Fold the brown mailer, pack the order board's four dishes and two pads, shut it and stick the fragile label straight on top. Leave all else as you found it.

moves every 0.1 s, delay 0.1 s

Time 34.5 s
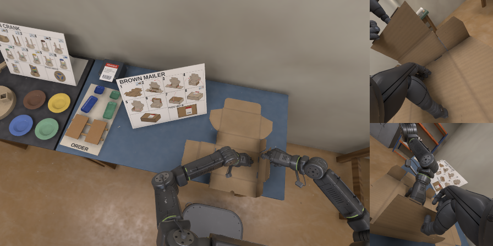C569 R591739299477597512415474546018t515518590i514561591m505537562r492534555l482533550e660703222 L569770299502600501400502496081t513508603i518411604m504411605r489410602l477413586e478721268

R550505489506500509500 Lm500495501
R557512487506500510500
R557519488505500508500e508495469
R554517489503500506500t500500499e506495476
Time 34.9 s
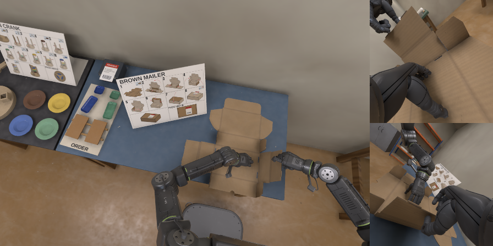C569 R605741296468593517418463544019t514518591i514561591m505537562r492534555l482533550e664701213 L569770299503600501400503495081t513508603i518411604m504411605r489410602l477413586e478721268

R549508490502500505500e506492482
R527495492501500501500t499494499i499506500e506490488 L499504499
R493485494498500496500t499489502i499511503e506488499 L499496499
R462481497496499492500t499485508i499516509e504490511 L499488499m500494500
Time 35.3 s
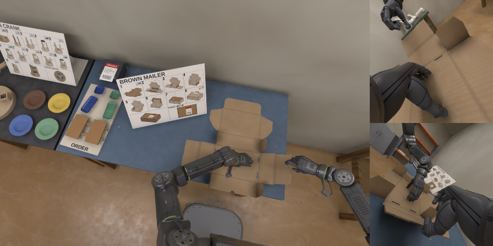C569 R618743293464591519420459543023t513515590i513564591m505537562r492534555l482533550e666699206 L569770299502600501400502495081t513508603i518411604m503410606r489410602l477413586e478721268

R442482501494499490500t500485512i500517513 L500480499t500501500
R433488504494499489500t499483510i500516509 L492470498500501501500t499490502i499510502m500508500r500505500l500505502
R431495509495499489500t501487505i500510503 L478463495500503501500t499485501i499515501m500516500r500511500l500509504
R432504513495498489500t500493501 L465460492500504500500t499485501i500515501m500515500r500512500l500510505
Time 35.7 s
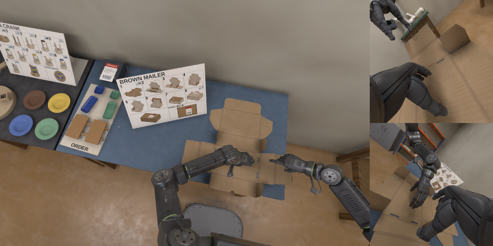C569 R602739293474596513415471544055t513495603i513587604m505537562r492534555l482533550e666697212 L568764299500600500400500496077t513503605i518416605m504410606r490413602l477417588e477720270

R433512515495498489500t500497500 L456462487500506500500t500490500i500510500m500510500r500511500l500511502
R436521516495499488500 L451468482499506500500t500491500i500511500m500510500r500512500l500512501
R441530515495499488500 L449475476499507500500t500490500i500511500m500511500r500512500l500512500
R446538514495499488500 L448483471499507500500t500490500i500511500m500512500r500512500l500509500
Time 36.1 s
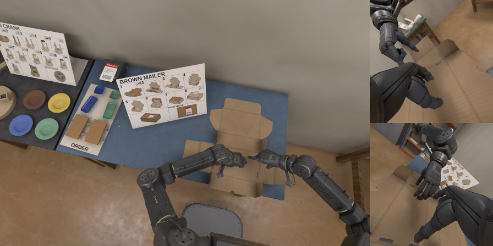C569 R581743298486599506411485544061t513489603i513589604m505537562r492534555l482533550e657704228 L555752295500600501400500502047t512488605i517432606m504426606r490429602l477433592e465715270

R450544513495499488500 L447489467499507501500t500496500i500506500m500512500r500511500l500504500
R461540510496499490500 L447494465499506501500t500496500i500505500r500505500l500503500
R476526506 L447496465499506501500m500506500r500504500
R489513502 L456497470499505500500t501492498i500505499m500502499
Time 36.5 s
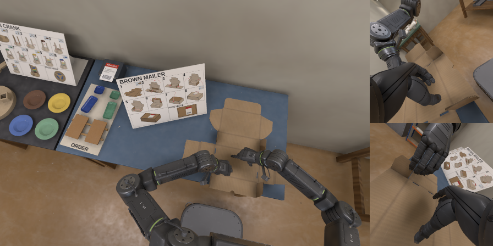C569 R566756302499600500410499543061t513490603i513589604m505537562r492534555l482533550e642712240 L538748285500600501400500509028t512481605i517441606m504439606r490440602l477439592e448708263

L473498480t500499500i500501500m500502500
R500501499500500500500 L488499489m500502500
Li500498500
Lt500501500
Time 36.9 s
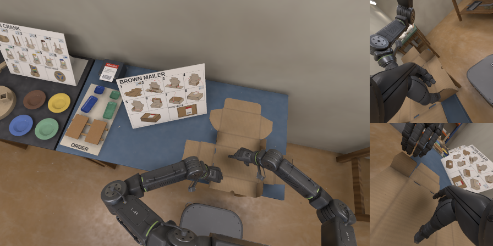C569 R564758302500600500410500543061t513490603i513589604m505537562r492534555l482533550e639713242 L529748278500600500401500512024t513479605i518443606m504442606r490442602l477440592e438701256

hold
hold
hold
R502500498
hold
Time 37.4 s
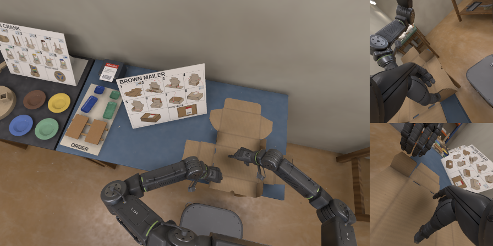C569 R564758302500600500410500543061t513490603i513589604m505537562r492534555l482533550e639713242 L529748278500600500401500512024t513479605i518442605m504443606r490442602l477440592e437701256

hold
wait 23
Rm500500501
Ri502500500m499501510r500499504l500500501
Ri503501500m499508527r499501522l501498512
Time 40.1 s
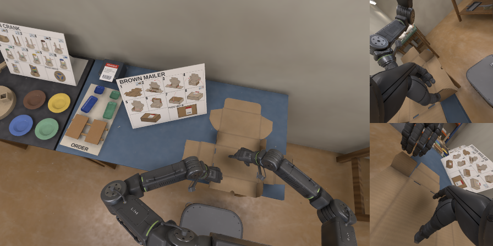C569 R565758302500600500410500543061t513490603i513589604m505537562r492534555l482533550e639713242 L529748278500600500401500512024t513479605i518442605m504443606r490442602l477440592e437701256

Ri504501500m498531539r498523542l499508532
Ri504500501m499550532r498551541l494535539
Rm499538516r499551524l493552524
Rm500523502r500531505l495543506
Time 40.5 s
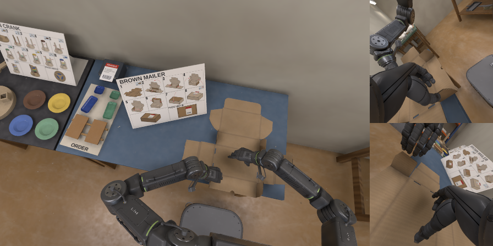C569 R565758302500600500410500543075t513490603i517590604m504563603r490554598l481540582e639713242 L529748278500600500401500512024t513479605i518442605m504443606r490442602l477440592e437701256

Rm500510499r500513498l499524495
Rr500507499l500510496
R498509499i500502499m500504500 L500505498
R495527500l500503498 L500516498
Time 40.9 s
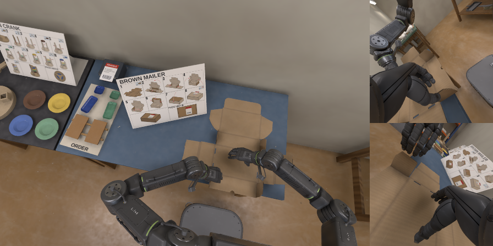C569 R565758302500600500410500543081t513490603i518587605m503588605r490588602l476585587e639713242 L529748278500600500401500512024t513479605i518442605m504443606r490442602l477440592e437701256

R493537500 L500526498
R495534500 L500531499
R498525499 L500527499
R499519499l500499501 L500518498
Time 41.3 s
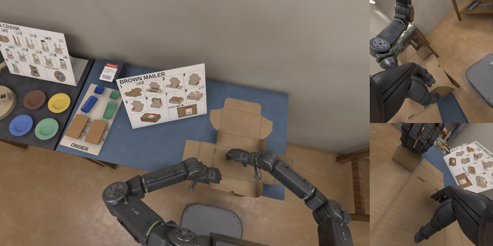C569 R563768303500600500410500543081t513490603i518586605m503590605r490590602l476588586e636716241 L529755278500600500401500512024t513479605i518442605m504443606r490442602l477440592e438703255

R500514499
R501511498l501500500
Rl500501500
Ri500504498
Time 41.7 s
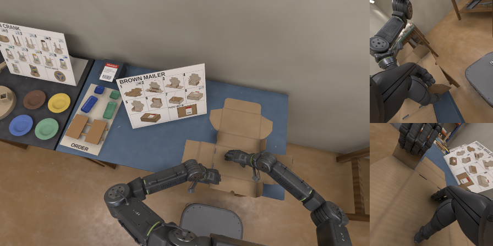C569 R563771303498600501410498543081t512489603i518586605m503589604r490590602l476587586e635717240 L529759277500600500401500512024t513479605i518442605m504443606r490442602l477440592e439704254

Ri500505498 Lt500494500i500504500m500506500r500506500l500505500
Rm500501502
Ri500506498 Li500504500m500506499r500506500l500505500
Lt500495499i500505500m500506499r500506500l500506500
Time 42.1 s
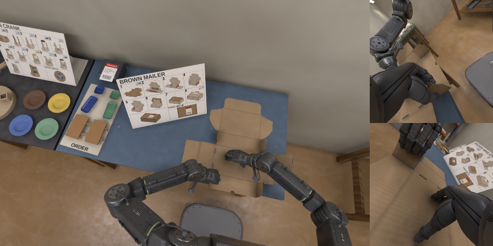C569 R562771303498600502410497543081t512489603i518587605m504589604r490590602l476588586e635717240 L529759278500600500401500512017t513475605i517445605m504447606r490446602l477444592e439705254

Ri500503499 Lt500495500m500505500r500506500l500506500
Ri500499500m500501502 Li500505500m500504500r500506500l500506500
Rt501502501i500498501 Lt500496500i500505500m500505500r500506500l500506500
Rm499502503 Lt500495500i500505500m500505500r500505500l500506500
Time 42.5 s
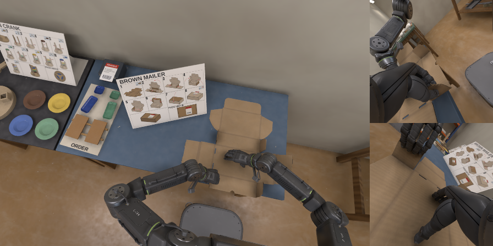C569 R563771303498600502410497543081t512489603i518590604m504589604r490590602l476588586e635717240 L529759278500600500401500512006t513470605i517450605m504453605r490453603l476451592e439705254

Lt500499500i500505500r500501499
Li500505500m499500500
Lt501493498i500501499m500501499r500502499l501503500
Lt501488496i500502498m500502498r500501499
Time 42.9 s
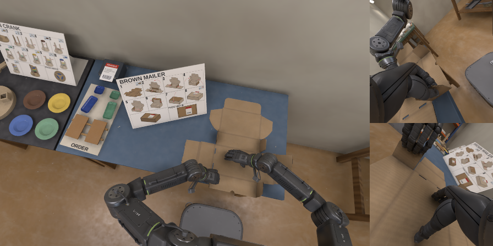C569 R563771303497600502410497543081t513490603i518589604m504589606r490590602l476588586e635717240 L529759277500600500401500512002t512470605i518456606m503456606r489455602l476456592e439705254

Rm499502501 Lt502485494i500503497m500504498l501502499
Lr501502499l501502499
L501497505499500500500t501486495r501502499
L504492513496500501500
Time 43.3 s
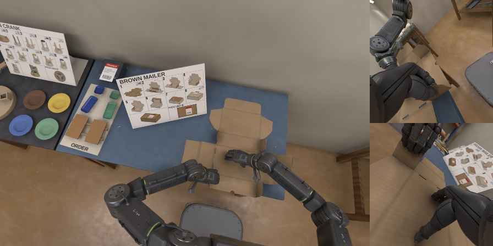C569 R563771303497600502410496543081t513490603i518589604m504589606r490590602l476588586e635717240 L529759277500600500401500513000t513468604i518457604m503456605r489455602l476456592e439705254

Rm499502500 L506489521494500501500
L507489528493500501500t501487496r500501500
L507491533492500501500
Rt501501500 L507495536492499501500
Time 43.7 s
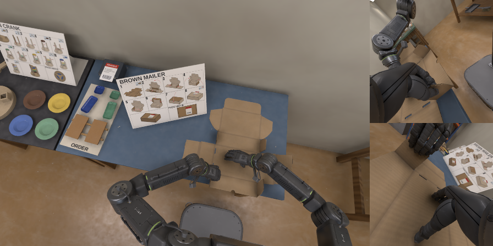C569 R563771302497600502410497543081t512490603i518589604m503590605r490590602l476588586e635718240 L530757282499600494401500513000t514468605i518457604m503456605r490455602l476456592e442705258

Rm500502501 L508499537491499501500
Rt502501500 L508505537491499501500t497488495i499503499m501504498r500503499
L508510536491500501500
L507516534492500501500
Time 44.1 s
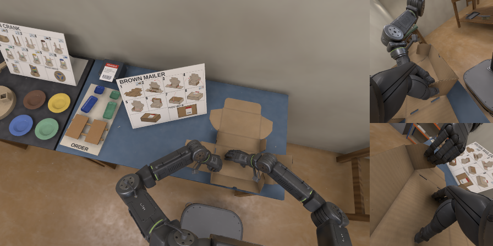C569 R563771302498600502410497543081t512489603i518589604m503590605r490590602l476588586e635717240 L532756292498599484401500513000t515467605i518456604m503456606r490455603l477458592e449707265

R500510499m500502501 L505514526494500501500t498494499i500502500m500502499r500502499
L502508514t501500500i501500500m499500500r501500500
L500501503501501500500t501501500i501499500m500499500r500498500l500499500
Rt502502501 L498497496503501500500t501502500m500498500r500496501l500498500
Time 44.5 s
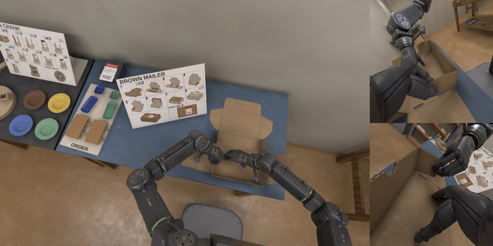C569 R563771303498600502410497543081t513489603i518589604m503590605r490590602l476588586e635717240 L534759301497597476401500513000t514468605i518455605m503455606r490456602l477458592e457709269

Rt502503501 L500496505505501499500t500502500i500498500m500497500r500496500l500497500
Rm500502502 L504498524506501499500t499504500i500495500m500494500r500494500l500494500
Rt501504501 L508499542508501499500t498509500i500489501m500490500r500492499l499486500
L510500553509501499500i500489501m500490500r500491500l499488500
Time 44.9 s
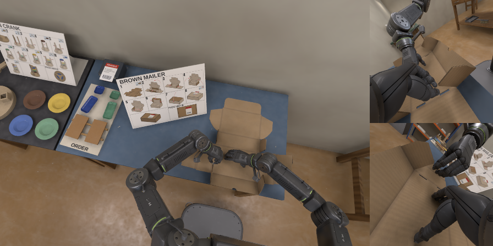C569 R563771303498600502410497543081t513489603i518589604m503590605r490590602l476588586e635717240 L534759302497598481401500514006t515471605i518453604m503452606r490451602l477455592e457709270

Rt501505501 L511501557509501498500t498506500i500493501r500493500l500493500
L511501558510501498500l500494500
L511501558510501498500e536490523
Rt501503500m499501501 L511501558510500499500l500497500
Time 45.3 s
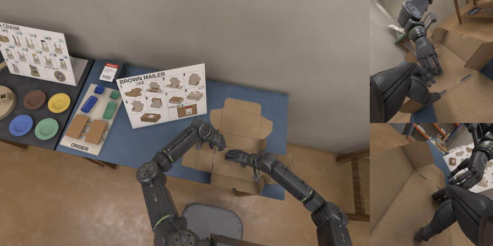C569 R563771303498600502410497543081t513490603i518589604m504590605r490590602l476588586e635717240 L538759320499599490401500516023t513478605i518443606m503442606r490442602l477443592e467708277

Rt501503500 L510501549509500499500
L506500531
hold
Rt501504501
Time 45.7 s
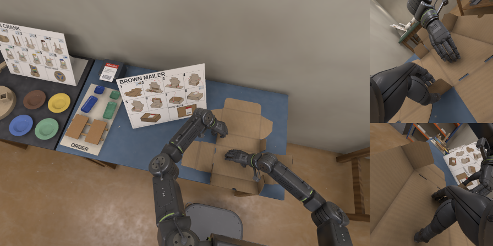C569 R563771303498600502410497543081t513490603i518589604m504591605r490590602l476588586e635717240 L541759336500600498401500516024t513479605i518443606m503442606r490442602l477440592e478705283

Rm499500501 Lt500494500i499506500m501506500r500505500l500505500
hold
Rt501504501 Lt500494500i500507500m500506500r500505500l500505500
Lt500494500i500507500m500506500r500505500l500505500
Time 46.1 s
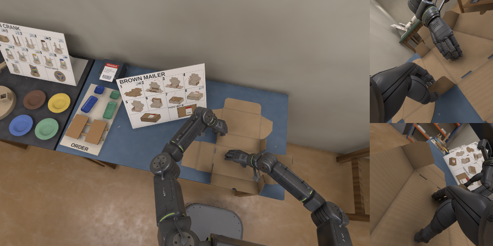C569 R563771303498600502410497543081t513490602i518589604m503590605r490590602l476588586e635717240 L541759338500600500401500516016t513475605i517447606m504446606r490445602l477444592e479705283

Rm499500502 Lt500494500i500506500m500506500r500505500l500505500
Lt500494499i500507499m500506499r500505500l500505500
Lt500494499i500506499m500506499r500505500l500505500
Lt500497499i500503499m500501499r500507500l500507500
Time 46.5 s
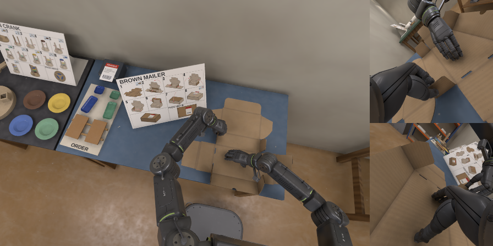C569 R563771303498600502410497543081t513490602i518589604m503590605r490590602l476588586e635717240 L541759338500600500401500516003t513469605i518454606m504453606r490451602l477450592e478705283

Lt500494498i500503499m500501499r500508500l500507500
Lt501489496i499505498m500501499
Lt502486495i499506498m500502499r500503499
Rt500504501m499499502 Lm500502499r501504498
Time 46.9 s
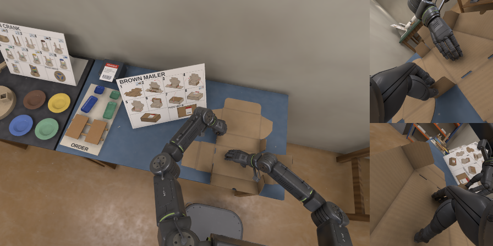C569 R563771303498600502410497543081t513490602i518589604m503590605r490590602l476588586e635717240 L541759338500600500401500516000t513468605i518456605m503455605r489456604l477457592e478705283

L499498497501499500500m500502499r501505498l500501500
L500494489504497499500r501505498
L499490480508496499500
L497489471510497498500
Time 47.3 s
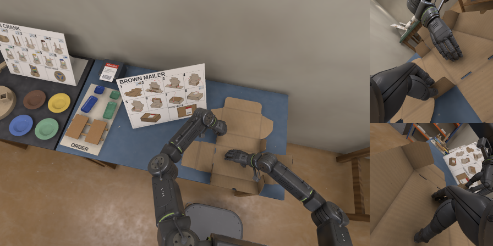C569 R563771303497600502410497543081t513489603i518589604m504590605r490590602l476588586e635717240 L541758336500600503401500515000t512468605i517457605m503455604r489456604l477459592e477705283

L494491466511499498500
L492495463512500497500
L491501461512500497500t505487496
L491508460512500497500t506487496r501506497
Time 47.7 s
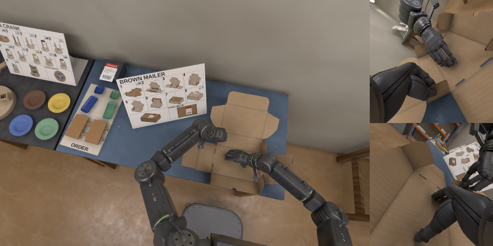C569 R563771303497600502410497543081t513490603i518589604m504590605r490590602l476588586e635717240 L540755327502599517401499513000t510468604i517457605m503455604r489455604l477459592e464707276

L492514462512500498500
L493520465511500498500t507487495i500504498m500501500
L494526472505500499500l504501500
L495530483494500501500t503487495i500505497m500502499r501504499l506501500
